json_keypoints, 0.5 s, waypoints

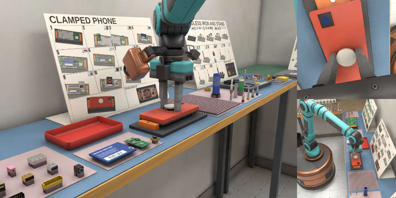R 479 -573 49, 0 0 -100, -98 20 0, 35. Camera 179 99 248, 47 -85 -24, -88 -48 -1
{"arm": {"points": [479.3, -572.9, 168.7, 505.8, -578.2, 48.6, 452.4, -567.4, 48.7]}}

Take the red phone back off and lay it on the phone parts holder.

{"arm": {"points": [479.7, -572.6, 184.6, 501.9, -577.2, 64.6, 457.5, -568.2, 64.6]}}
